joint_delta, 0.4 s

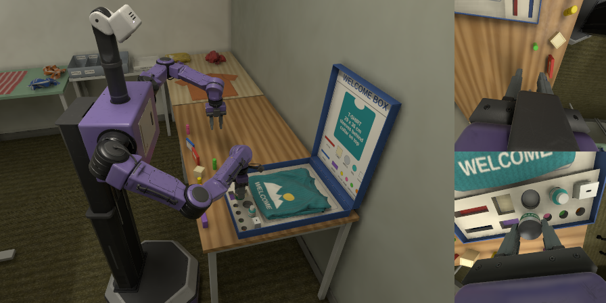R joints 60 13 99 80 28 105 19, 480 13 107, -1 0 -100, 24 -97 0, 45. L joints 57 87 119 132 52 107 110, 372 321 261, 0 0 -100, -99 -16 0, 33. Torso joints 817. Base. Camera 428 -966 1056, 0 80 -59, 100 0 0

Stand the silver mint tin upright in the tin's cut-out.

R493449521373501461443497 L500500500500501500500500 B500500500
